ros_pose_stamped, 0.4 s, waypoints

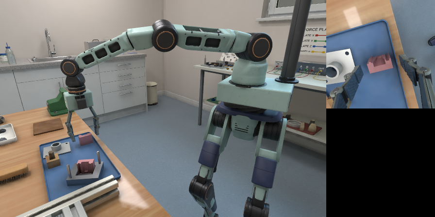R 486 -521 52, 0 0 -100, -93 38 0, 84. Camera 915 176 447, -77 -53 -36, -56 83 -2
pose: {position: {x: 0.4863, y: -0.5207, z: 0.0520}, orientation: {x: 0.558, y: -0.830, z: -0.001, w: 0.002}}
gripper: {position: 0.0841}

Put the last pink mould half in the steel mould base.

pose: {position: {x: 0.4868, y: -0.5211, z: 0.0490}, orientation: {x: 0.558, y: -0.830, z: -0.002, w: 0.001}}
